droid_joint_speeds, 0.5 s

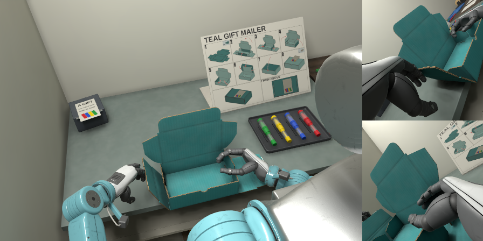R joints 20 13 -51 82 17 11 81, 459 87 910, 12 99 -7, 98 -10 18, 26, tips 22 28 124, 21 69 125, 6 70 125. L joints -2 41 17 107 81 -62 -44, 444 355 932, 27 -22 -94, -74 58 -35, 48, tips 15 -15 124, 21 -78 125, 4 -78 125. Torso joints 344. Base. Camera -122 323 1666, 73 -15 -67, -27 -96 -7

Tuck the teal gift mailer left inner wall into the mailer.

[0.00, 0.00, 0.00, 0.00, 0.00, 0.00, 0.00, 0.71, 0.000, 0.000, 0.000, 0.000, 0.000, 0.000, 0.000, 0.000, 0.000, 0.35, -0.06, -0.21, -0.30, 0.47, -0.28, -0.71, 0.50, 0.000, 0.000, 0.000, 0.000, 0.000, 0.000, 0.000, 0.000, 0.000, 0.000, 0.000, 0.000, 0.000]
